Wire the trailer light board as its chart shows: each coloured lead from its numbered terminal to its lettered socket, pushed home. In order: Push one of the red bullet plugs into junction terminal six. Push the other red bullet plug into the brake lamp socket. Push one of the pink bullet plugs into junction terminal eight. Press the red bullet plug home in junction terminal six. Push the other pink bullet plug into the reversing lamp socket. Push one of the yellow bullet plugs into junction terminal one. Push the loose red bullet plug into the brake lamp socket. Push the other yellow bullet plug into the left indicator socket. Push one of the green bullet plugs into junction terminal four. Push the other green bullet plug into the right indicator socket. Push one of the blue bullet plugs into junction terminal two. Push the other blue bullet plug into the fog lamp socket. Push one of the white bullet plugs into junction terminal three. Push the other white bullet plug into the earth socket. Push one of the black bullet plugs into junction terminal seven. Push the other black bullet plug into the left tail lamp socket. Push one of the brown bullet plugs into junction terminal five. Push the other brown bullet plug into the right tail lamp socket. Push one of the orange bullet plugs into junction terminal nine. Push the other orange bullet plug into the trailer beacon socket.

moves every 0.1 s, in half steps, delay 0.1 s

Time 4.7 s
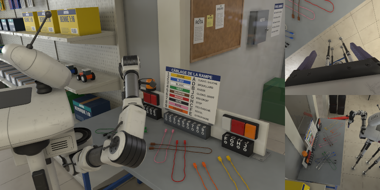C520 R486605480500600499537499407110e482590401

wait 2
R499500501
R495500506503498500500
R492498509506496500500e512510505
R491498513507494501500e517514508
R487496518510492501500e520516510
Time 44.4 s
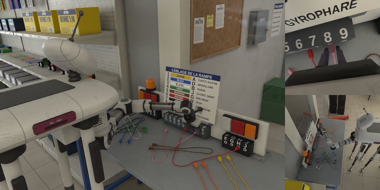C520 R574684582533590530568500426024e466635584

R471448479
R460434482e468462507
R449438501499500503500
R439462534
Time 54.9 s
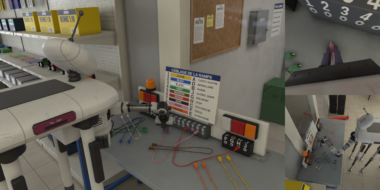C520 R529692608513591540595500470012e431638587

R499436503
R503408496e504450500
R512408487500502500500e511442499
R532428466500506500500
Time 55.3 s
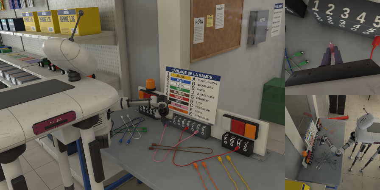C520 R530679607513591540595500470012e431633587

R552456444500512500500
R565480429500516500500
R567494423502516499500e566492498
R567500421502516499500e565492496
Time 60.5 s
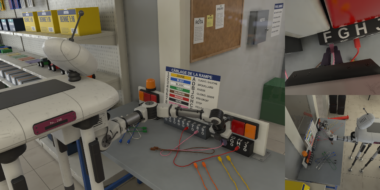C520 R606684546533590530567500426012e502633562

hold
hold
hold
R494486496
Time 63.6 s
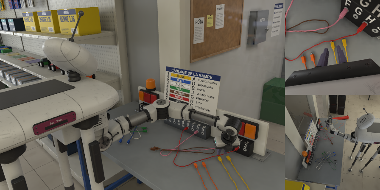C520 R593682519497590543600500506027e518623541

R501546511e496520509
R499538507e498518505
R499526503
R501516502
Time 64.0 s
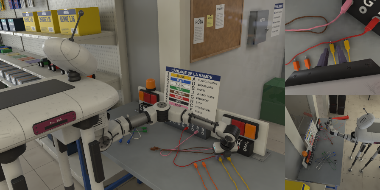C520 R593691521497590543600500506027e518627542

R500508500
hold
hold
R500502500498502501473
hold
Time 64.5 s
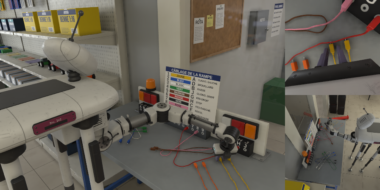C520 R593692521498590543600500506027e518628542

hold
hold
hold
hold
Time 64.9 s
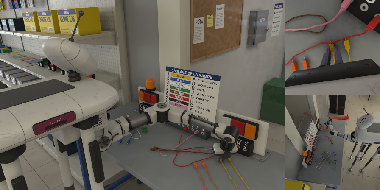C520 R593692521498591542600500505013e518628543

hold
hold
R498470501
R498434501
R499404503e490450503
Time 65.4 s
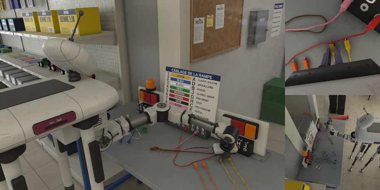C520 R593689521498591542600500505012e517626543

R496402509e487446505
R478418531500506500500e471450531
R458444555500514500500e451458558
R443472574500518500500
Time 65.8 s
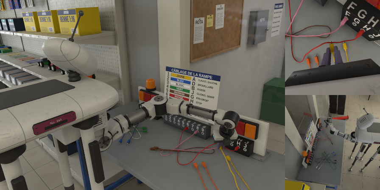C520 R591673523499591542600500503012e514618545

R437490579501520502500
R436500582501522502500
R436500582500522500500e415488575
R436500582500520500500e409488569
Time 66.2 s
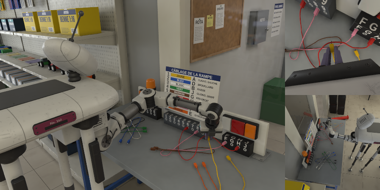C520 R579669539505590543599500489012e499614562

R436500582500520500500e407490561
R436502582499520503500e405496555
R436500582501520502500e402498550
R438498581500520500500e399502545
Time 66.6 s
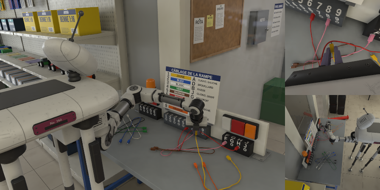C520 R566669556511590541597500474012e480612575

R437500579500520500500e396500537
R436500582500520500500e395504531
R436500582500522500500e394506525
R436500582500520500500e393508519
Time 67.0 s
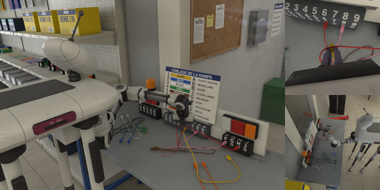C520 R552669574518590539591500459012e453613584

R434500583500520500500
R434500583501520502500
R434500585501520502500e404516502
R430500587501518502500e406514496
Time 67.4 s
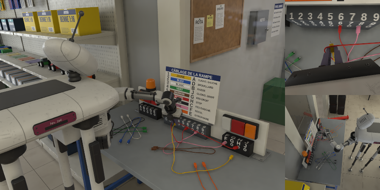C520 R541669588524590536584499446012e438615585

R429498590500518500500e410516492
R434500585500518500500e416520489
R438504585503518501500e427524488
R449516584503518501500e444530491
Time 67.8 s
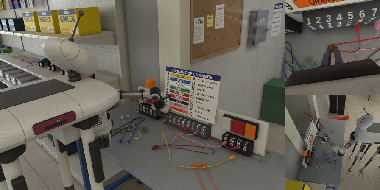C520 R527669605529590532576499435012e420619584

R464530579500516500500e466532495
R488548564500510500500e495534503
R509556549500506500500e515532508
R522556534
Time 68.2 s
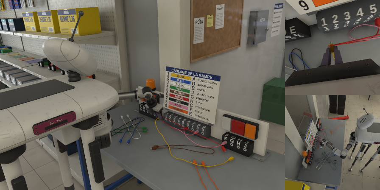C520 R519674620532590530568500427012e412625583

R522548525
R515528512
R505510504
hold
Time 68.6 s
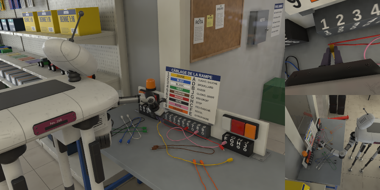C520 R524684626533590529567500426012e417631584

hold
hold
hold
R485494488494514510500
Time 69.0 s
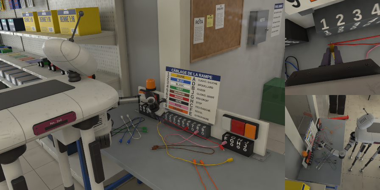C520 R523684626533590529567500426012e417631584

R471486474487528518500
R464480469484538522500
R467478470486542521500
R471478474489544522500
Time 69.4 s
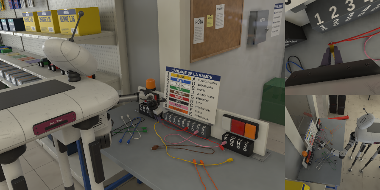C520 R519682622528594518554500416012e416629584

R473476478491544522500e514476502
R477474478493544522500e516470501
R478474480495544521500e516474501
R477476480495542521500e516480501
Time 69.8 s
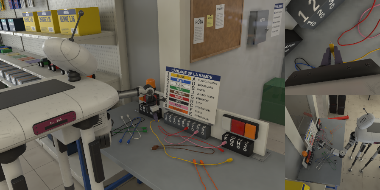C520 R513676616515599504522501403012e419623584

R480478483497538520500e515476499
R487486488499524512500
hold
hold
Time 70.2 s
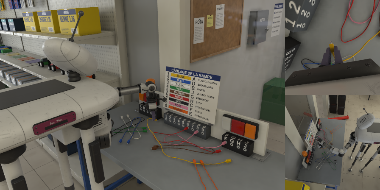C520 R510673613505600500500500400012e421620584

hold
hold
R507498505501478488500
R514498513502456477500
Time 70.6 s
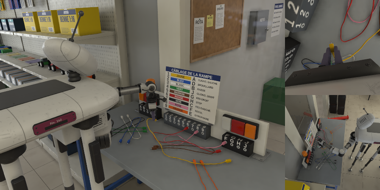C520 R510673613506600500501500400012e421620584

R518496518506442468500
R521498519511438465500e454514490
R526504520514436466500e463504490
R531514525516438469500
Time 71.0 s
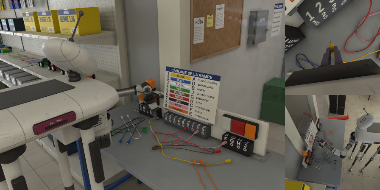C520 R513672617525596512541501409012e413623583

R536532531515452477500
R540546534511470486500
R536552531505486493500
R526546525
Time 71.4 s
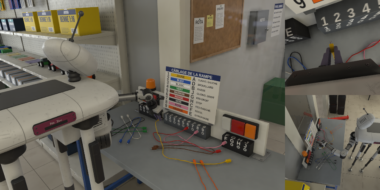C520 R521679623532590529566500425012e413626583

R515528512
hold
hold
hold
hold
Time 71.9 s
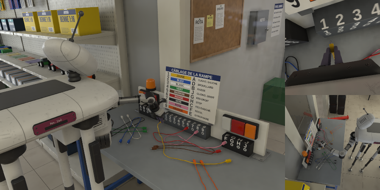C520 R523684626533590530567500426012e417630584

R510500511e513492503
R517500520
R520500521
R514500515
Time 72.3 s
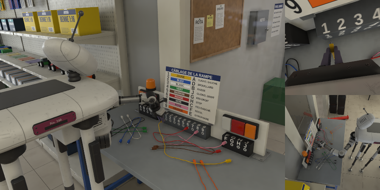C520 R526684628533590529567500426012e419630585

R512500510
R510500511
R512500510
R513500512
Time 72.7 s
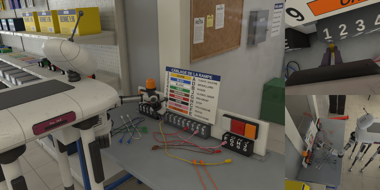C520 R528684630533590529567500426012e422630586

R515502512
R516502514
hold
hold
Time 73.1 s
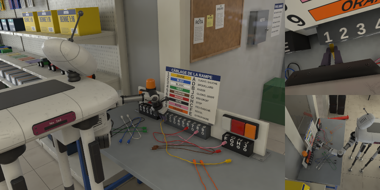C520 R529684631532590529567500426012e424631586

R505500504
R500500500
R499500498
hold
hold
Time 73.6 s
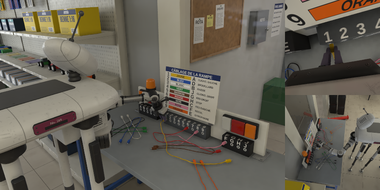C520 R529684631532590529567500426012e424631586

R499500498500500500512
hold
hold
hold
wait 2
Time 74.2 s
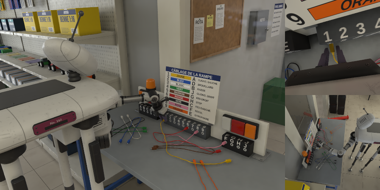C520 R529684631533590530567500426024e423631586

R497494499
R488470490
R477444478e471468492
R476426461500502500500e470452489
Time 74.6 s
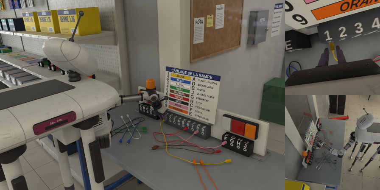C520 R527678629533590530567500426024e421628585

R488426446500504500500e477454489
R520452429500506500500e503470496
R549478416498508501500e529480503
R568498409498510501500e551486508
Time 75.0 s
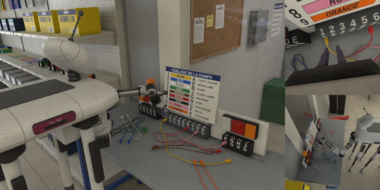C520 R528668618534590529565500424024e418621584

R570502408498510501500e556488508
R572502407500510500500e562490507
R571500406500512500500e570492505
R573500405500512500500e573492503
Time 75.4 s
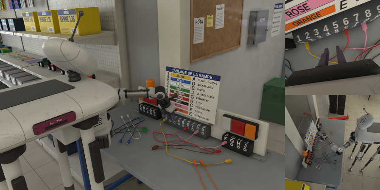C520 R542668599535590526559500420024e429619585

R574502404498512501503e579492500
R575502401498510501500e581492497
R575502401500510500500e588494491
R575502401500512500500e594498486
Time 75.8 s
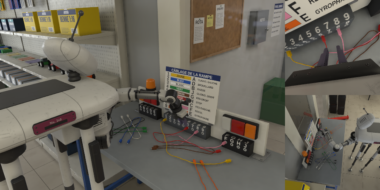C520 R557668579536590523553500415027e445617586

R577502400500512500500e594496481
R579500399500512500500e597496475
R580500397500512500500e598496468
R579502395498512501500e599498461
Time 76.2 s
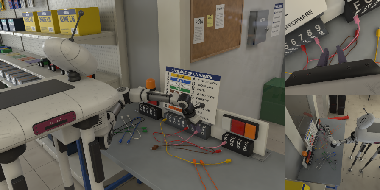C520 R575669556538590519545500411027e470616580

R576502398500512500500
R566500415500510500500
R551500433500508500500
R528500463
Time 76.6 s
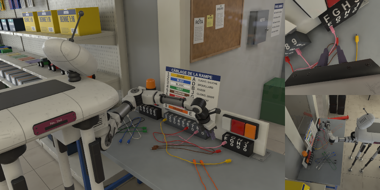C520 R588669540538591517539500408027e484616574

hold
R500500500
hold
hold
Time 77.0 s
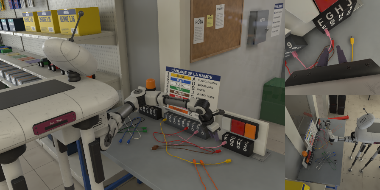C520 R590669536539591516538500407027e488617571

R517530494495512512496e520514490
R531560486491522522500e545532475
R537580484492524524500e553544468
R528576488496518518500
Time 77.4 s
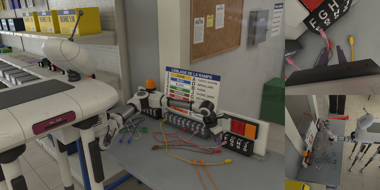C520 R595679534529595508527500404023e495623567

R515558495498510510500
R508540498
R504526500
R501518502500500500500
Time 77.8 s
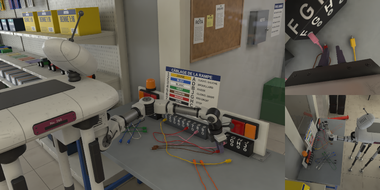C520 R598688534525597506523500403023e499628565

R498508510
R497502520
R495500525
R494500523
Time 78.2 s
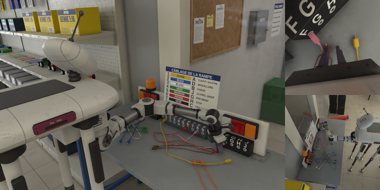C520 R597689536525597506523500403023e498629566

R497504515
R499510507e498496501
R499514503
R499518503500500500478
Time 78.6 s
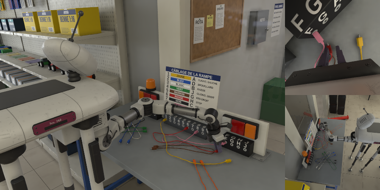C520 R597689538526596506522500403023e497629567

hold
hold
R499518503499500503500
hold
